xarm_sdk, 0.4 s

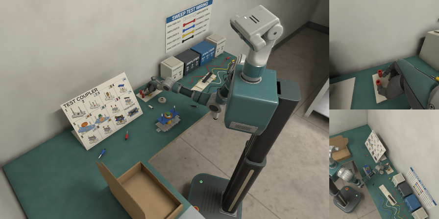R 634 -339 54, 59 31 -75, 46 -89 0, 15, tips 16 26 124, 16 68 125, 6 43 73, -10 40 65, -21 39 59. Base. Camera 167 746 1113, 20 -66 -72, -96 -29 0
arm.set_servo_cartesian([634.3, -339.3, 54.0, -179.9, -41.8, 27.6])
arm.set_gripper_position(134)
arm.move_thumb(15.6, 25.7, 124.0)
arm.move_index(15.8, 68.3, 125.0)
arm.move_middle(6.4, 43.4, 73.5)
arm.move_ring(-9.8, 40.2, 65.4)
arm.move_little(-21.3, 38.6, 59.1)
base.move(0.0, 0.0, 0.0)

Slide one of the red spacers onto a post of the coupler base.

arm.set_servo_cartesian([648.9, -333.1, 34.5, -179.8, -41.8, 27.0])
arm.set_gripper_position(144)
arm.move_thumb(14.7, 24.3, 123.9)
arm.move_index(14.9, 68.9, 125.0)
arm.move_middle(6.4, 43.5, 74.1)
arm.move_ring(-10.3, 40.2, 66.2)
arm.move_little(-21.2, 38.7, 58.9)
